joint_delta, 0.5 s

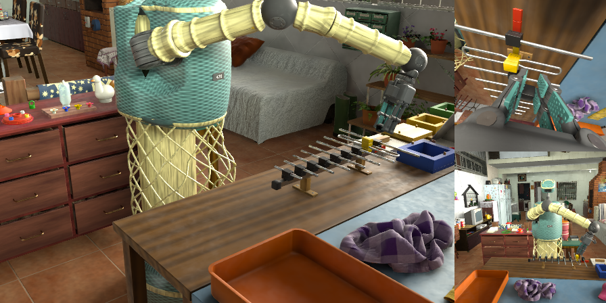R joints 112 -14 46 56 128 90 -23, 824 166 171, -10 -43 -90, 97 -24 0, 22. Torso joints 635. Base. Camera 1542 -1339 706, -65 67 -37, 72 69 0

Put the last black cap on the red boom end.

R501503500504499498500487 B500500597
